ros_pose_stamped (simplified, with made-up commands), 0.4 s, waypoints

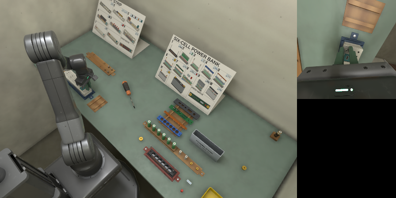R 339 363 877, 0 0 -100, -94 -33 0, 13. Base. Camera 31 -435 1944, 39 38 -84, 70 -72 1
pose: {position: {x: 0.3391, y: 0.3633, z: 0.8768}, orientation: {x: 0.817, y: -0.577, z: -0.001, w: 0.000}}
gripper: {position: 0.0130}
base: {forward: 0.0000, left: 0.0000, turn_left: 0.000}

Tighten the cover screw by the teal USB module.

pose: {position: {x: 0.3389, y: 0.3630, z: 0.8774}, orientation: {x: 0.988, y: -0.155, z: 0.000, w: 0.001}}
base: {forward: 0.0000, left: 0.0002, turn_left: 0.000}
